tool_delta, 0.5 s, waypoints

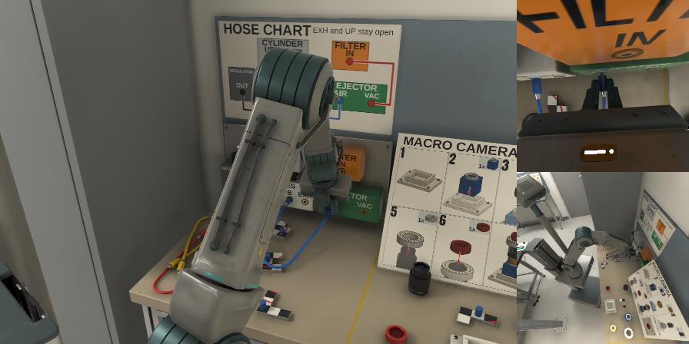R 154 577 979, 18 89 41, 92 0 -40, 13. Base. Camera 1490, -2 43 90, 100 4 0

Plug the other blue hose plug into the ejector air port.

R510500505500502500487 B500500500
